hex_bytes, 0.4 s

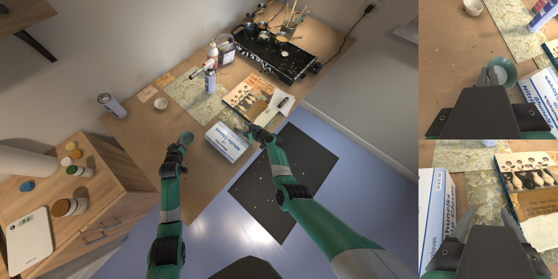R 185 728 367, -39 66 65, 86 0 51, 60. L -151 674 254, -5 68 73, 85 -35 38, 5. Base. Camera 755, 0 93 36, 100 0 0

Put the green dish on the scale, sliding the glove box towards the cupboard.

8008008008008008004008707D2766800800800FFF800800800
